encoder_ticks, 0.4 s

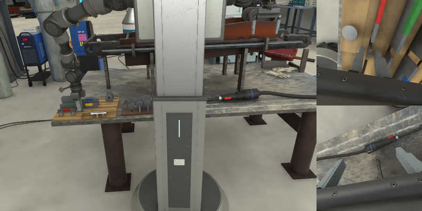R joints 141 72 -136 130 -84 13 143, 356 -461 463, 0 0 -100, 0 100 0, 110. L joints 46 69 -115 77 -22 -3 18, 261 607 49, 0 1 -100, 99 13 0, 22. Torso joints 788. Base. Camera -1046 3 678, 90 8 -42, 8 -100 -4
3647,2868,505,3529,1096,2193,3674,110,2567,2836,736,2929,1801,2014,2253,22,788,0,0,2048

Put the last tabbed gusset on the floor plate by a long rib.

3647,2867,506,3529,1096,2193,3675,110,2556,2825,737,2911,1809,2020,2254,0,788,0,0,2048
